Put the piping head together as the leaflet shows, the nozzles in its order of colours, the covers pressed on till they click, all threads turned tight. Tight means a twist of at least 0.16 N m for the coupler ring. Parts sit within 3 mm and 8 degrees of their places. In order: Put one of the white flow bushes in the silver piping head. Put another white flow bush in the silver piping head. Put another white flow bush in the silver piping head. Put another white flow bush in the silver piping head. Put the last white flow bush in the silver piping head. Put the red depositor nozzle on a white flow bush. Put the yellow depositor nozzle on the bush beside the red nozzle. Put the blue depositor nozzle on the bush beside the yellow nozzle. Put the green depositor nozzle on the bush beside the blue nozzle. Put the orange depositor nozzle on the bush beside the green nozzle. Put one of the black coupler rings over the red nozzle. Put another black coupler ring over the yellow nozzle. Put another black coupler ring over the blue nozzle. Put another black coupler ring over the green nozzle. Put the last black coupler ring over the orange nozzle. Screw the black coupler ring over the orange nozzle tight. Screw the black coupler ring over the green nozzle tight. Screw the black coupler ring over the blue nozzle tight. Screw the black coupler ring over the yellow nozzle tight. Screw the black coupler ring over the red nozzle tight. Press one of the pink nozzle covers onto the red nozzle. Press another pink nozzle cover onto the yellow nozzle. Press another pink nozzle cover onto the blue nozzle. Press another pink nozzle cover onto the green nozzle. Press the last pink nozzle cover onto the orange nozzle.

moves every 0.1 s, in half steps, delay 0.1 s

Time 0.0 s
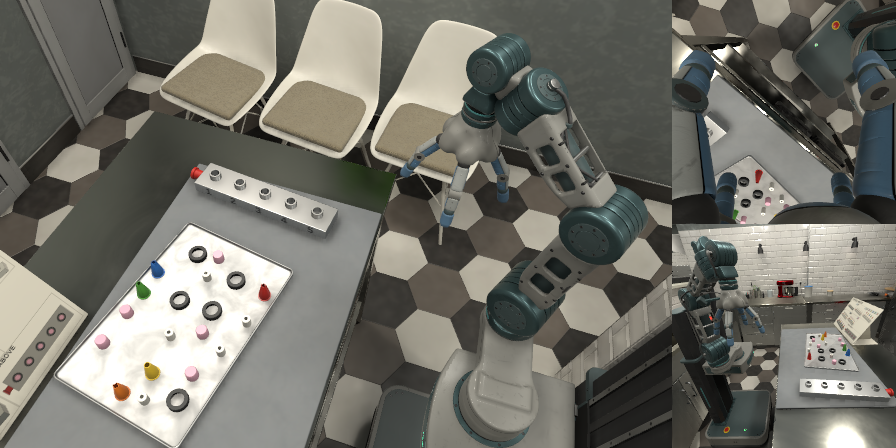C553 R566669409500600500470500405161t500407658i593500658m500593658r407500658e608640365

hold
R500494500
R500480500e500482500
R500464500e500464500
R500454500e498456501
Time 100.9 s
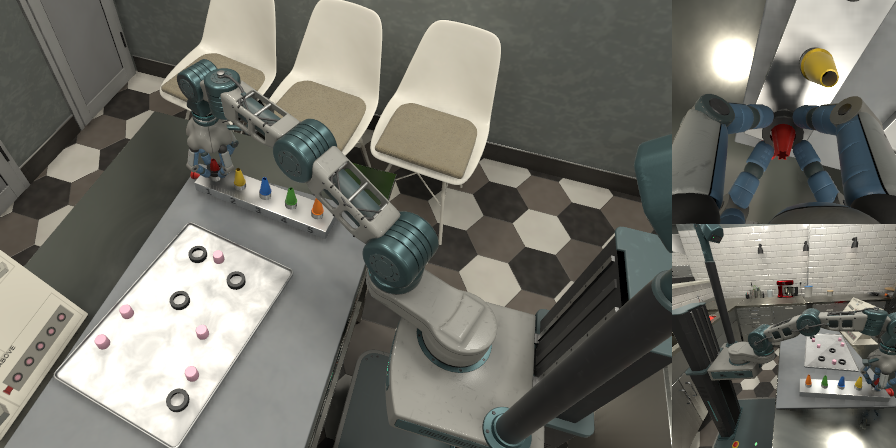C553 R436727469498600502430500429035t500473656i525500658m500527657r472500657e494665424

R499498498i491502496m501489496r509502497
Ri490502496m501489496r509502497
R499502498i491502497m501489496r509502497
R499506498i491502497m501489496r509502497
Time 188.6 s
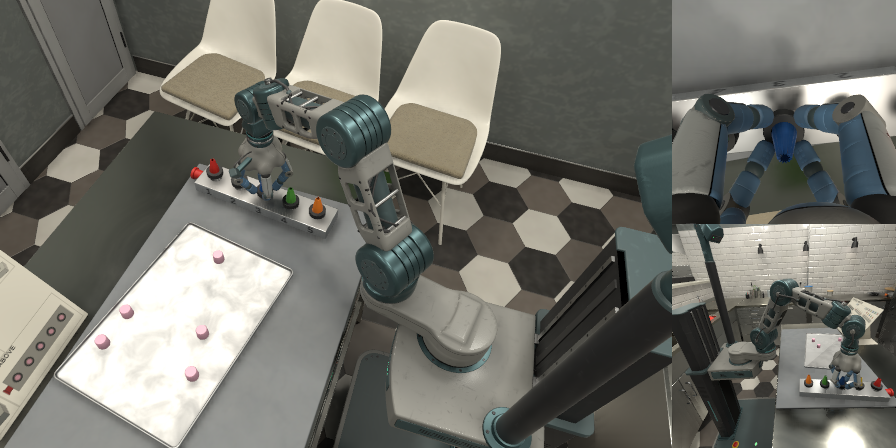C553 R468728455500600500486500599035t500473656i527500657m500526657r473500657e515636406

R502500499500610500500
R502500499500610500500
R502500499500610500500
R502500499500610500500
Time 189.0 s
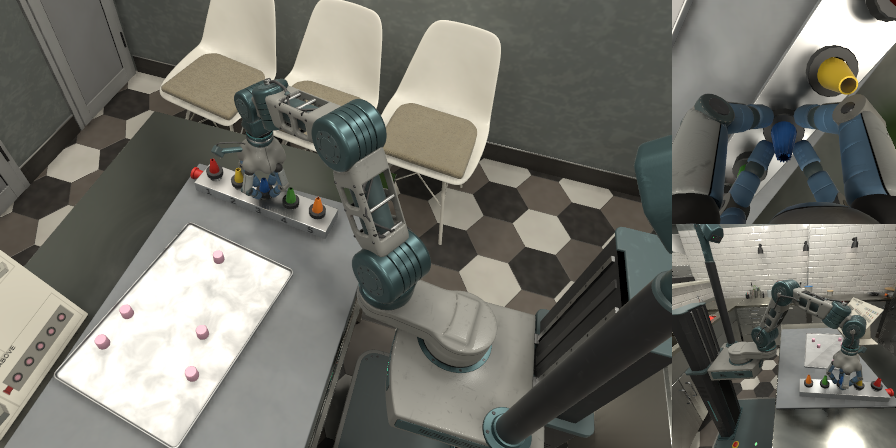C553 R468728455500600500564500577035t500473656i527500657m500526657r473500657e513637405

R502500499500610500500
R502502499500604500500
R500500500500592500500
R500500500500556500500
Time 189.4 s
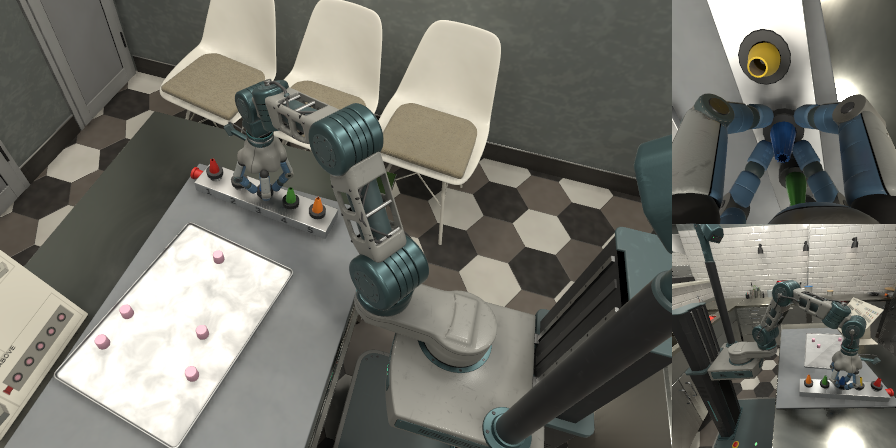C553 R469728455500600500600500508035t500472656i527500657m500526657r473500657e512638403

hold
Rt500502500i497500499m501495499r505500498
Rt500501500i498500499m501497499r504500498
R500498500500496500500m501497499r503500499
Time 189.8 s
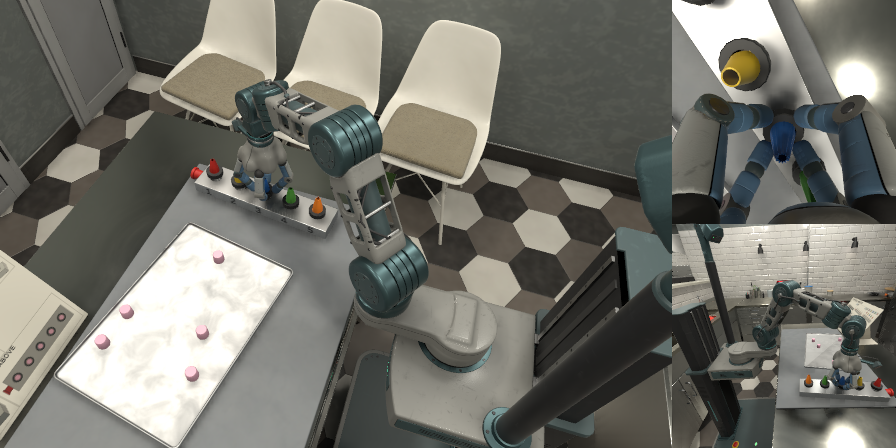C553 R468728455500600500600500492035t500472657i527500657m500526657r473500657e511638402

R500492500500480500500t500501500i499500500m500499500r501500500
R500484500500456500500t500499500i501500500m500501500r499500500
R500486500500424500500t500497500i503500500m500503500r497500500
R499496498500400500500t500493500i509500500m500509500r491500500
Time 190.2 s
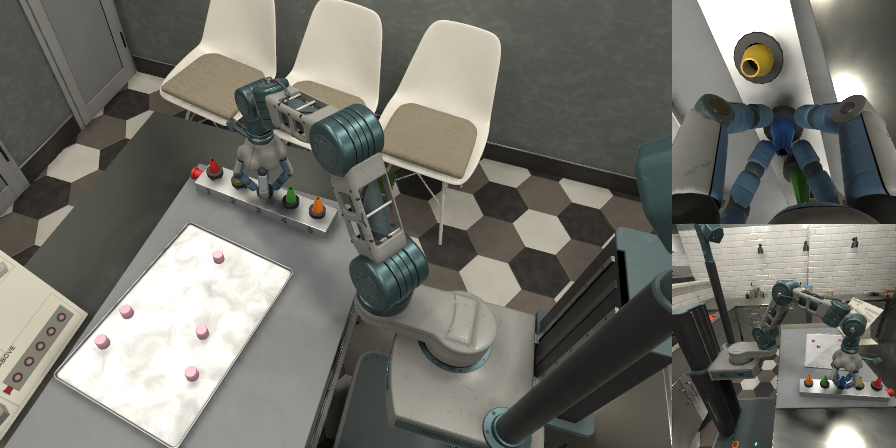C553 R469726455500600500599500516036t500472657i527500657m500526657r473500657e512638402

R500502500500392500500t500493500m500509500
R500500500500388500500r494500500
R500498500500388500500
R500500500500388500500
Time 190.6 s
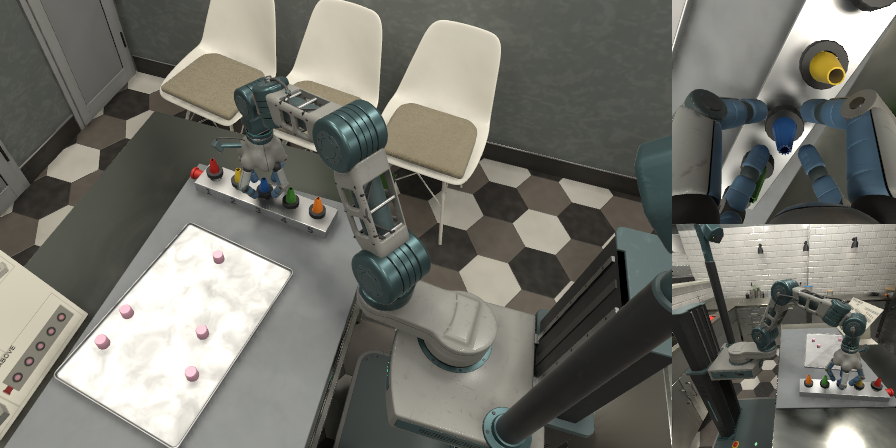C553 R468726455500600500564500577051t500465657i535500657m500535657r465500657e513637404

R500500500500388500500t500499501i501500501
R500500500500388500500
R500500500500388500500
R501500502500388500500
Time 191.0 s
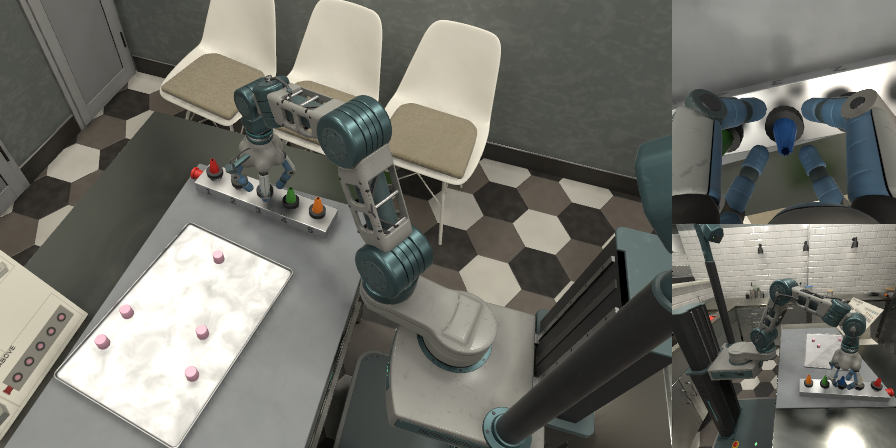C553 R468726455500600500474500597054t500463658i536500658m500536657r464500657e515636405

R501500502500390500500
R500500500499390498500
R499500498499388498500
R500500500500388500500
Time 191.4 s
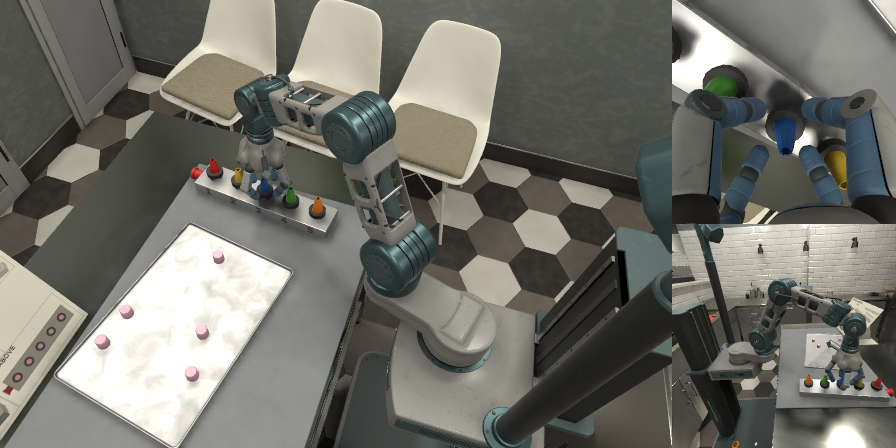C553 R468726455500600500411500545054t500463658i537500658m500536657r464500657e517635408

R500500500500388500500
R500500500500388500500
R500500500500388500500
R500500500500388500500
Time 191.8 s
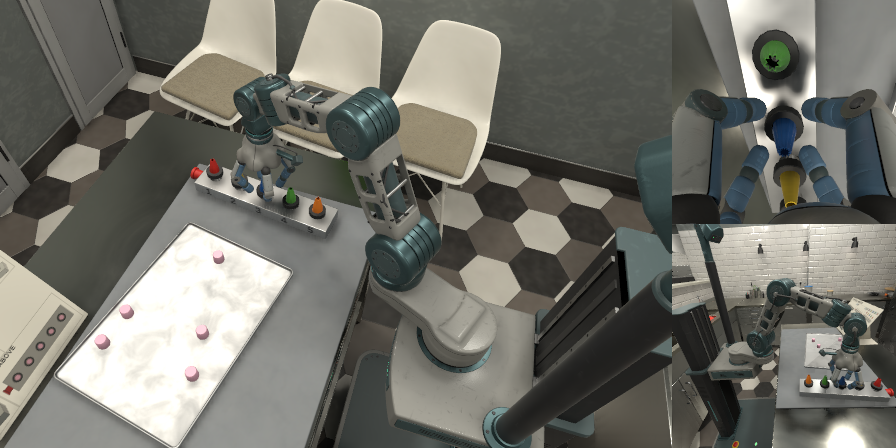C553 R468726455500600500407500463054t500463658i536500658m500536657r464500657e519635410

R500500500500390500500
R500502500500390500500
R500508500500388500500
R500512500500388500500
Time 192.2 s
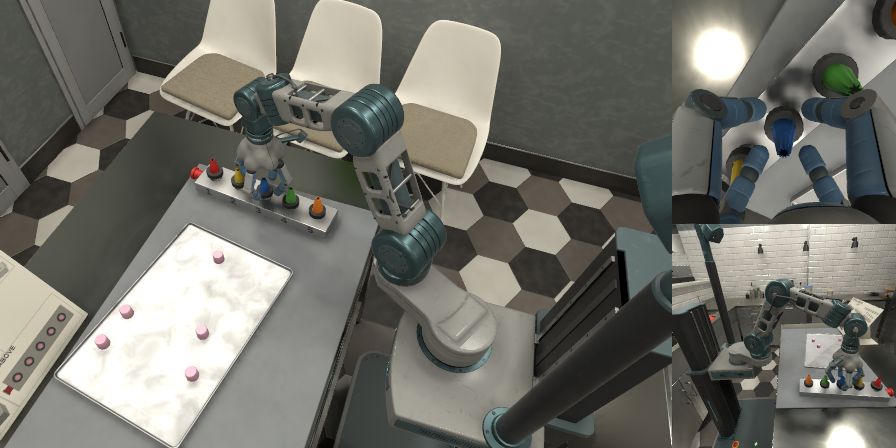C553 R468726455500600500466500406054t500463658i536500658m500536657r464500657e521635412

R500510500500396500500
R500504500500410500500t500506500i494500500m500496500r505500500
R500500500500444500500
R500502500t500506500i494500500m500496500r505500500
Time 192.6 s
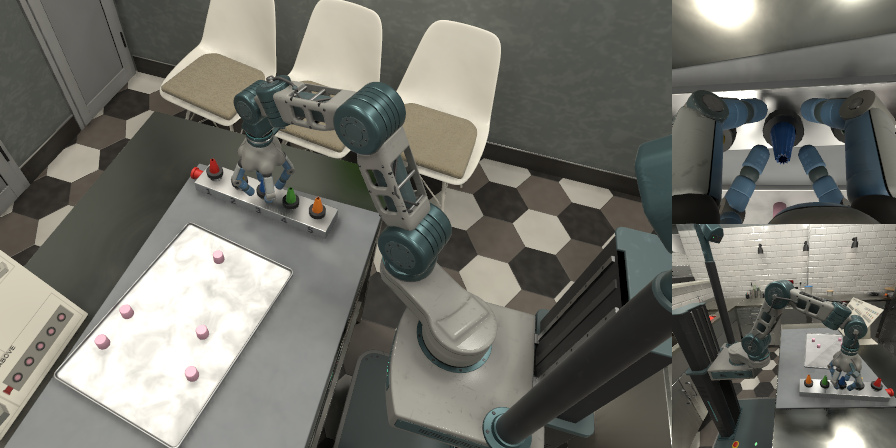C553 R468728455500600500537500407049t500466658i534500658m500534657r466500657e522636415

R500502500500504500500t500506500i494500500m500496500r505500500
R500500500500516500500t500506500i494500500m500496500r505500500
R500500500500530500500t500501499i494500499m500496500r505500500
R502500499500546500500t500500499i499500499m500496500r499500500
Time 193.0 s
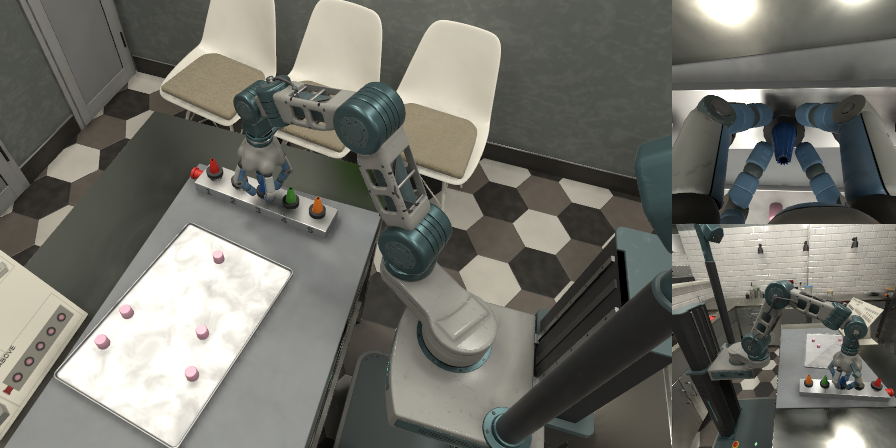C553 R468728455500600500533500405039t500472658i529500658m500530657r471500658e522636415

R502500499500574500500t500505498i496500498m500498499r503500498
R500500500500598500500t500508498i491500497m500495498r508500497
R500500500500610500500r509500497
R501500497500612500500m500494497
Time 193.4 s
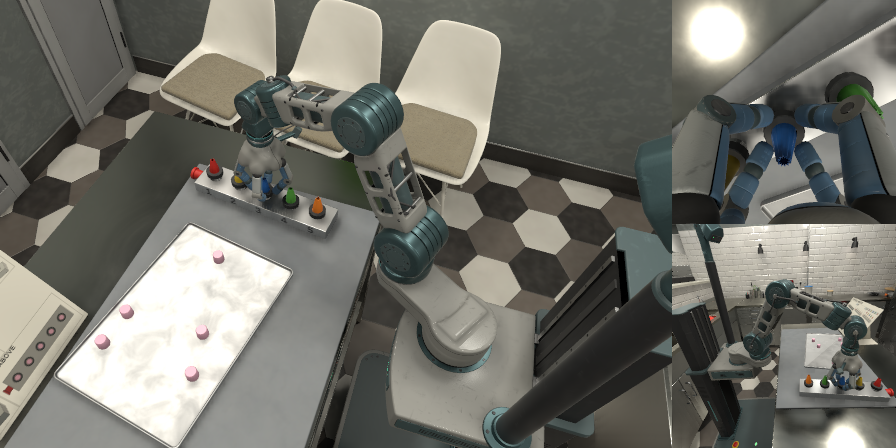C553 R468728455500600500473500404037t500473658i527500658m500529657r471500657e521636414

R499500498500610500500
R499500498500610500500m500494498
R499500498500612500500
R500500500500612500500
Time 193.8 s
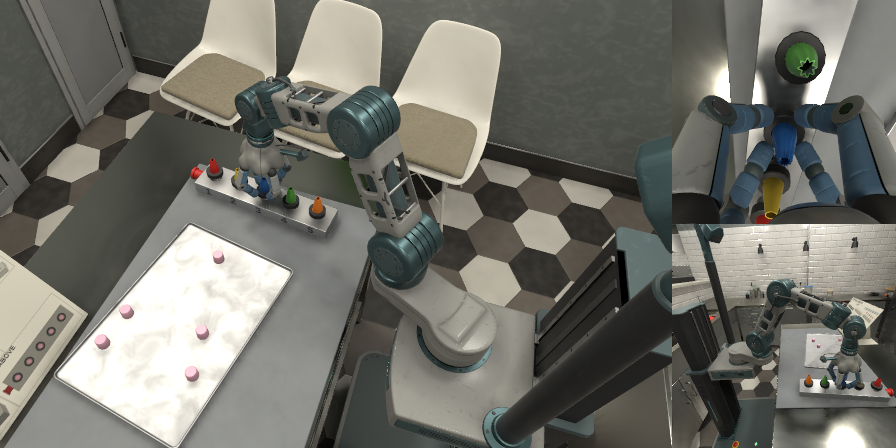C553 R469728455500600500410500456037t500473658i527500658m500529657r472500657e519636411

R500500500500610500500
R500500500500610500500
R500500500500610500500
R500500500500610500500
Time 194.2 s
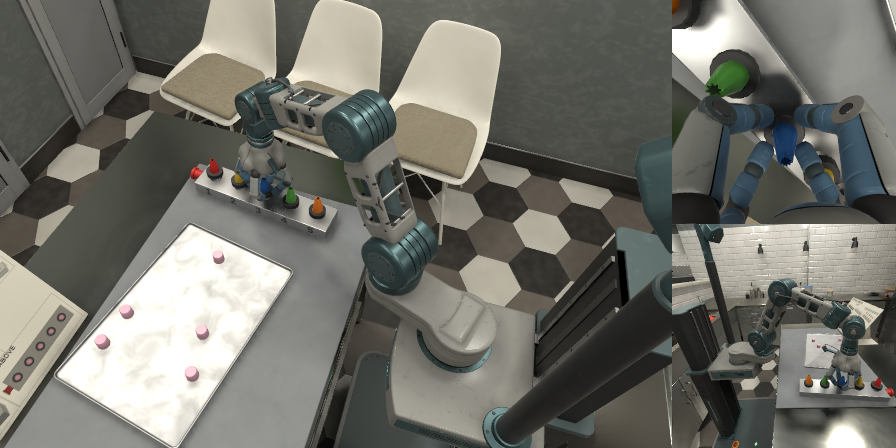C553 R469729455500600500407500537037t500473658i527500658m500529657r472500657e517636409

R500500500500612500500
R500500500500612500500
R501500502500610500500
R501500502500610500500
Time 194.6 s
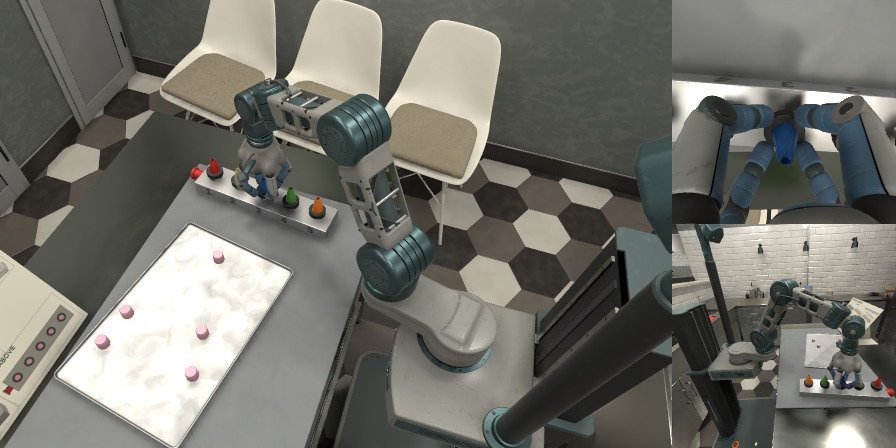C553 R468729455500600500465500594037t500473658i527500658m500529657r472500657e515636407

R501500502500612500500
R501500502500612500500
R501500502500610500500
R503500501500610500500
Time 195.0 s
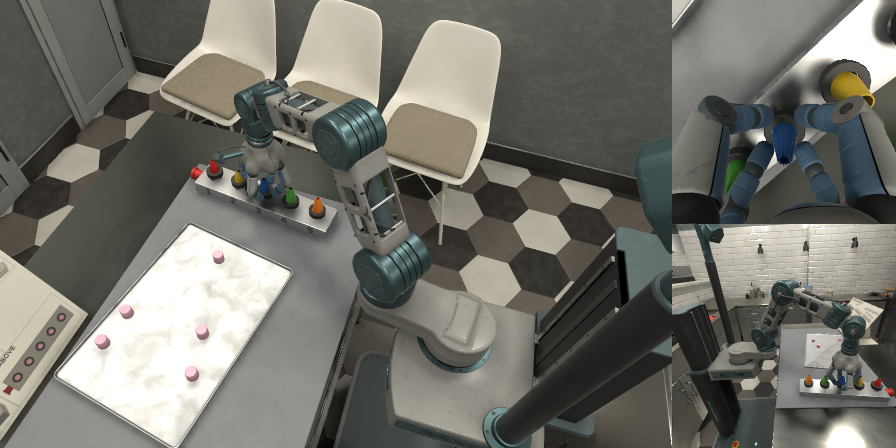C553 R468729455500600500546500589037t500473658i527500658m500529657r472500657e513637405

R503500501500612500500
R502500499500610500500
R502500499500604500500
R502500499500592500500
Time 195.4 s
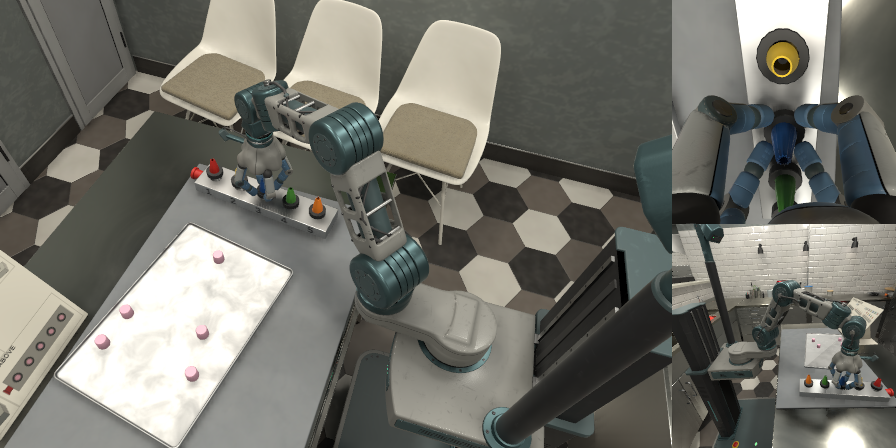C553 R468729455500600500597500526037t500473658i527500658m500528657r472500657e512638403

R502500499500556500500
hold
hold
hold
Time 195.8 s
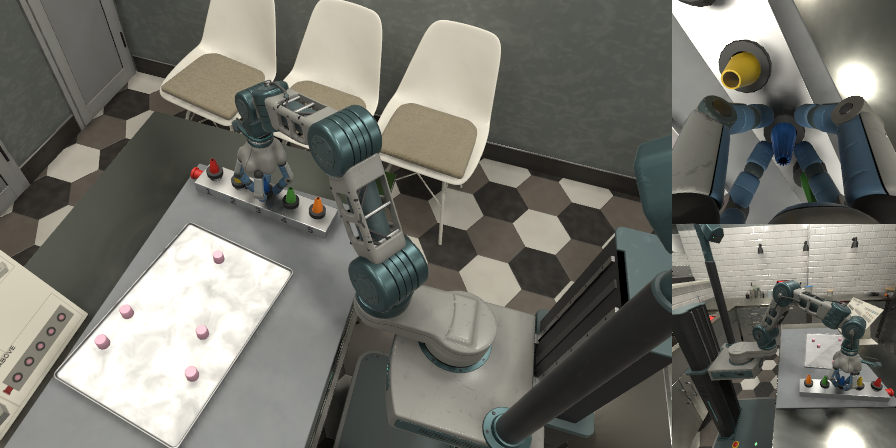C553 R468729455500600500600500492037t500473658i527500658m500528657r472500657e511638402

R502490499499478498500t500503499i496500498m500497499r503500499
R502480499500452500500t500499500i499500500m500499500r499500500
R502482499500422500500t500497500i503500500m500503500r497500500
R500494500500400500500t500489501i511500501m500511501r490500501
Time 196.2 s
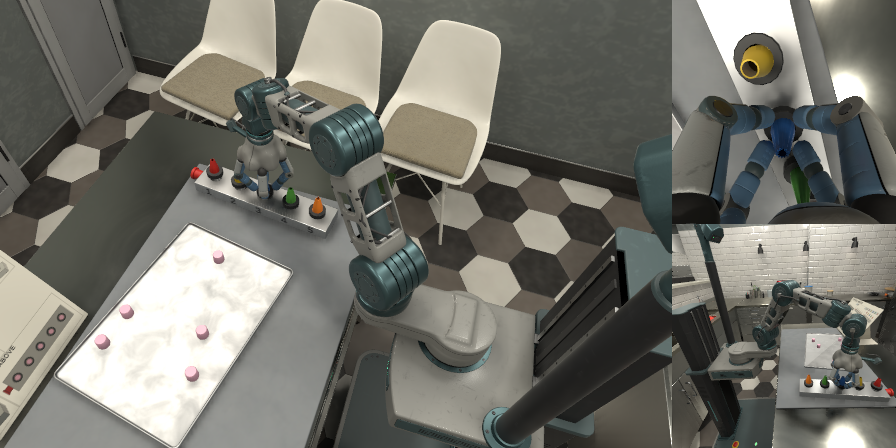C553 R469726455500600500599500516034t500474657i526500657m500527656r473500657e512638402

R498502501500390500500t500491500m500508501
R500500500500388500500m500506500
R502498499500388500500i503500499m500502500
R500500500500388500500
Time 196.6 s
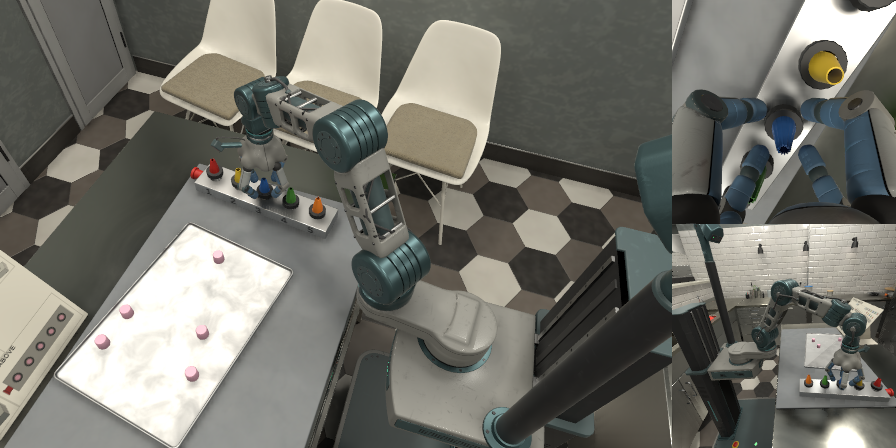C553 R469726455500600500555500583053t500464658i536500658m500536657r464500658e513637404

R498500501500388500500
R500500500500388500500
R502500499500388500500
R500500500500388500500
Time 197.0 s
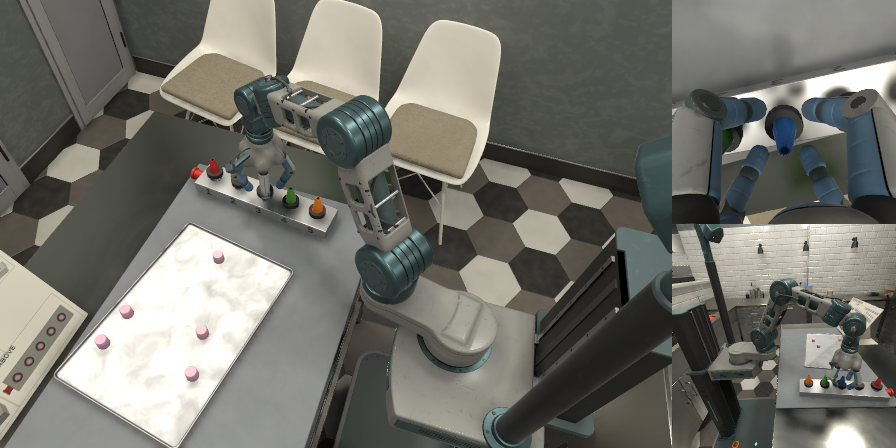C553 R468726455500600500474500597054t500464658i537500657m500536657r464500658e515636405

R500500500500388500500
R500500500499390498500
R500500500499390498500
R500500500500388500500
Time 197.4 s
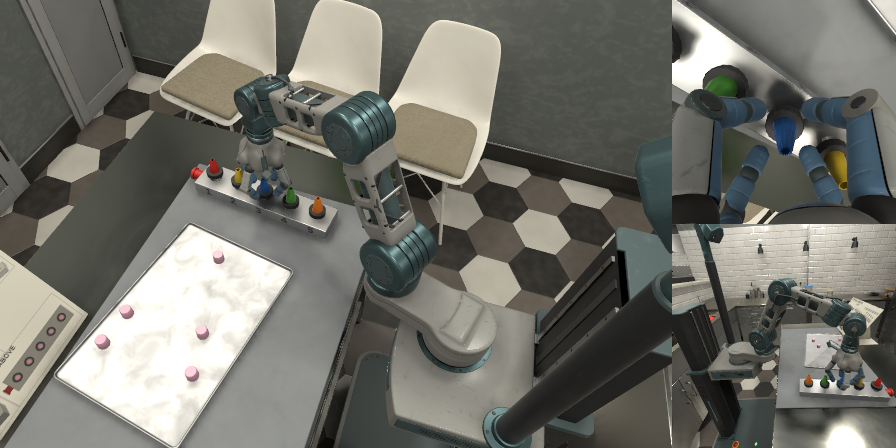C553 R468726455500600500411500545054t500464658i537500657m500536657r464500658e517635408

R500500500500388500500
R500500500500388500500
R500500500500388500500
R500500500500388500500
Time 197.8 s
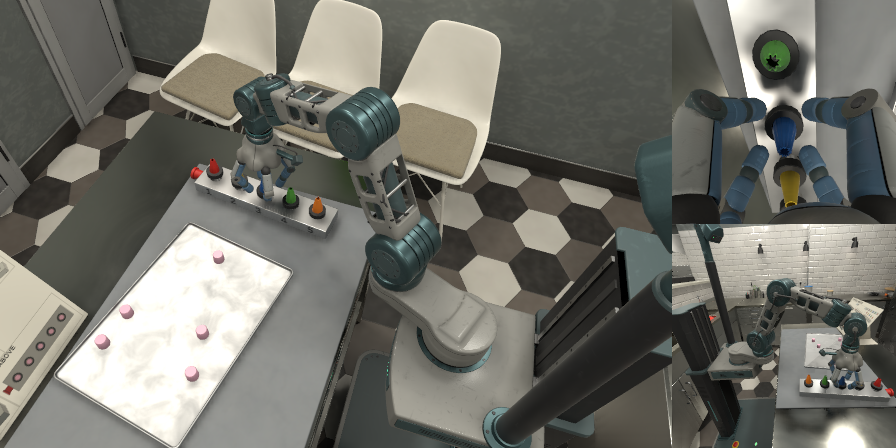C553 R468726455500600500407500463054t500464658i537500657m500536657r464500658e519635410

R500500500500390500500
R500502500500390500500
R500508500500388500500
R500514500500388500500
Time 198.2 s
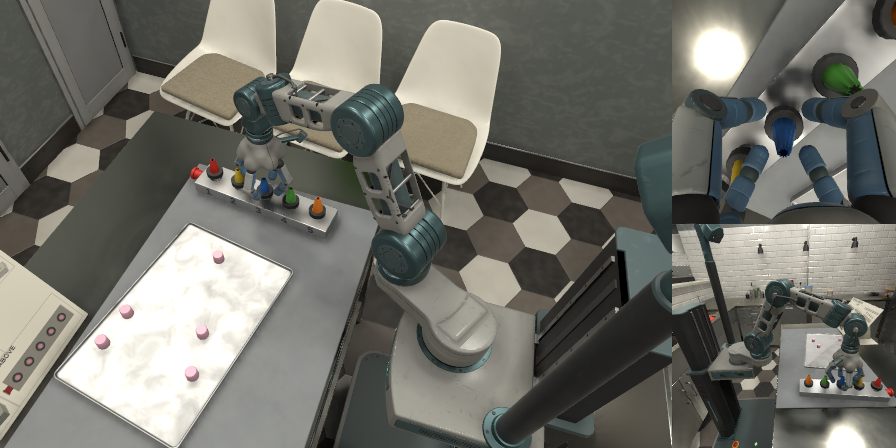C553 R468726455500600500466500406054t500464658i537500657m500536657r464500658e521635412

R500512500500396500500
R500504500500408500500t500505500i496500500m500496500r506500500
R500500500500444500500
R500502500t500505500i496500500m500496500r506500500
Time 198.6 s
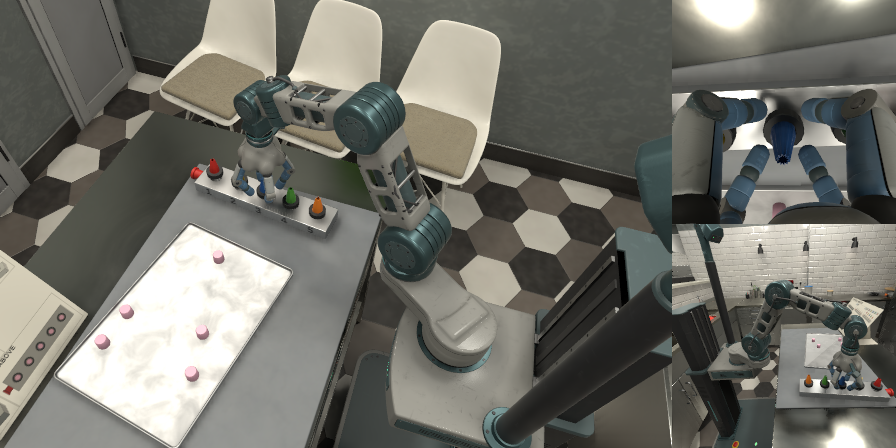C553 R468728455501600500537500407050t500466658i535500657m500534657r466500658e522636415

R500502500500504500500t500506500i496500500m500496500r506500500
R500500500500514500500t500505500i496500500m500496500r506500500
R500500500501530502500t500506500i496500500m500496500r506500500
R502500499500548500500t500500499i496500500m500496500r501500499
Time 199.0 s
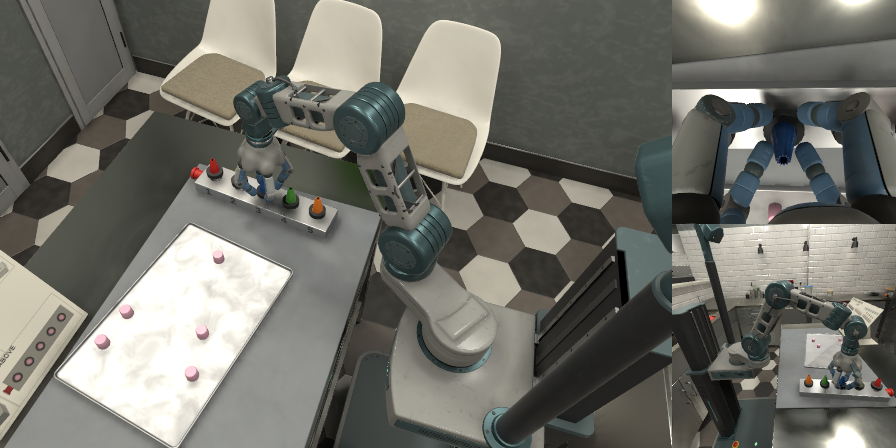C553 R468728455500600500533500406039t500472658i530500657m500530657r472500658e522636415

R502500499500576500500i496500500m500496500
R502502499500598500500t500500499i496500500m500495500
R500500500500608500500i499500500m500499500r502500499
R500500500500612500500t500504499i496500498m500496498r507500498
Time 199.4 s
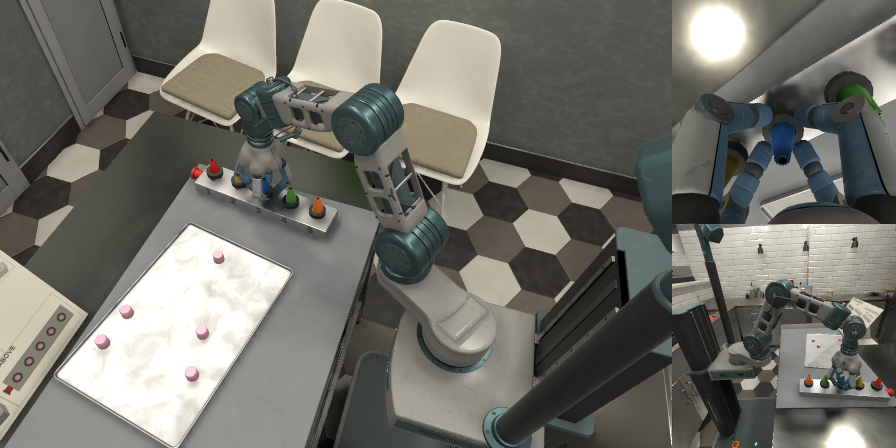C553 R468729455500600500483500401037t500471657i527500657m500527658r472500658e521636413

R501500502500612500500t500505498i494500497m500494497r509500497
R500500500500610500500m500493497
R500500500500610500500
R500500500500612500500t500503499
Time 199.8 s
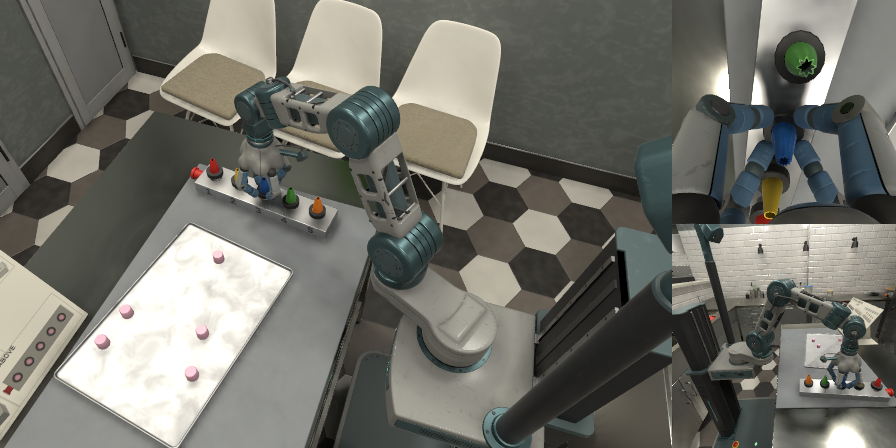C553 R468729455500600500416500446035t500473657i526500657m500527657r473500657e519636411

R500500500500612500500
R501500502500610500500
R501500502500610500500
R500500500500610500500
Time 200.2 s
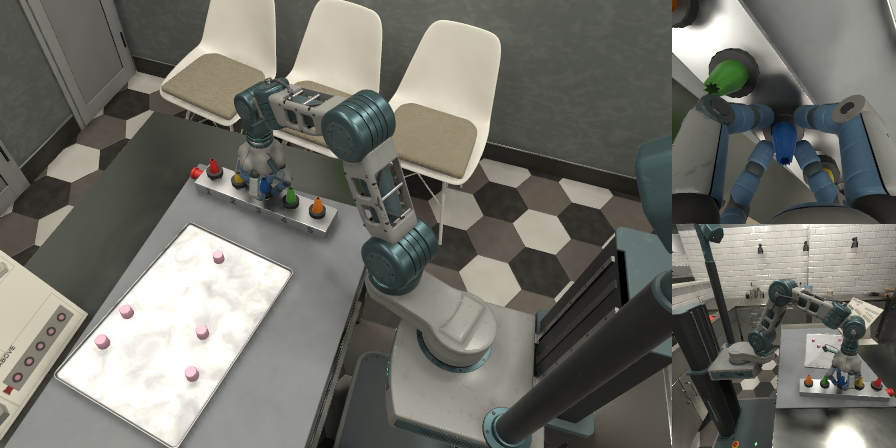C553 R468729455500600500407500537035t500473657i527500657m500527657r473500657e517636409

R502500499500610500500
R502500499500612500500
R500500500498612501500
R500500500500610500500
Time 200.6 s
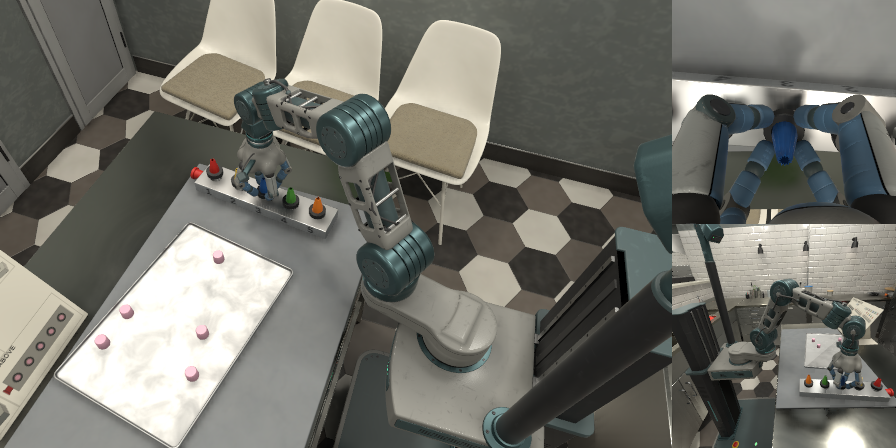C553 R468729455500600500456500590035t500473657i527500657m500527657r473500657e515636407

R502500499500610500500
R502500499500610500500
R500500500500610500500
R500500500500612500500
